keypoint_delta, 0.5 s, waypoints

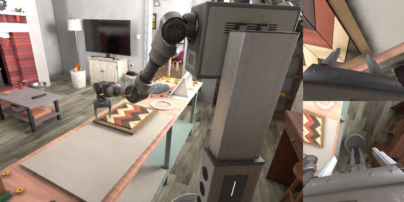R 352 70 1050, 0 100 0, 100 0 9, 110. L -309 567 1089, 0 100 0, -95 0 -32, 78. Base. Camera 621, 1 38 93, 100 -4 0

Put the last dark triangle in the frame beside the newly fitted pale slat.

R500500500 L531395475496500499505500500 B500500500
